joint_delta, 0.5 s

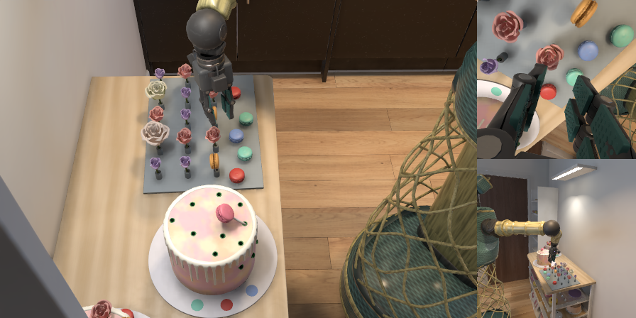R joints 143 81 13 120 -87 -60 -47, 534 -480 170, 1 16 -99, -98 20 2, 34. Torso joints 803. Camera 1009 277 1169, -34 -49 -80, -82 58 0

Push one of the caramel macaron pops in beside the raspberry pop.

R539661538480430367538500
